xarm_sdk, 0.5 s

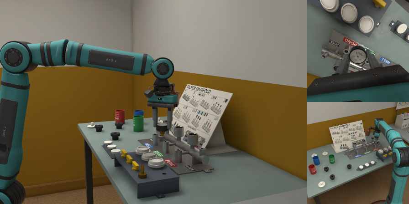R 700 -165 152, 0 -1 -100, -76 65 0, 49. Camera 380 -1315 439, 24 96 -16, 97 -24 0
arm.set_servo_cartesian([700.4, -164.8, 151.9, -180.0, -0.4, -130.3])
arm.set_gripper_position(377)

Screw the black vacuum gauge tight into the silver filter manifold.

arm.set_servo_cartesian([736.0, -25.9, 164.1, -180.1, -0.1, -130.4])
arm.set_gripper_position(333)
